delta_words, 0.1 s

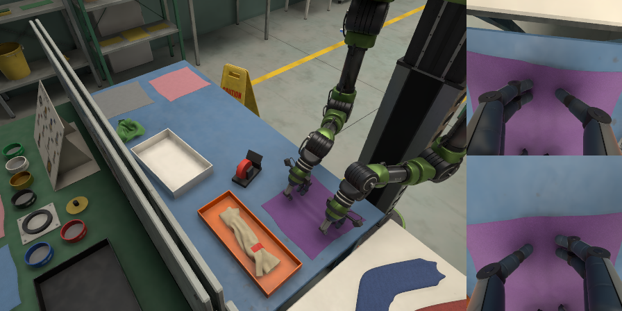R 212 925 679, 0 100 0, 82 0 57, 34, tips 0 -26 145, 12 25 146, -12 25 146. L 313 925 532, 0 100 0, -81 0 -59, 34, tips 0 26 146, 12 -25 147, -12 -25 147. Base. Camera 944, -2 72 69, 100 3 0

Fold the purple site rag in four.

R right 1 down 3 open 1t500500500i500500500m500500500 L down 3t500500500i500501499m500500499 B500500500
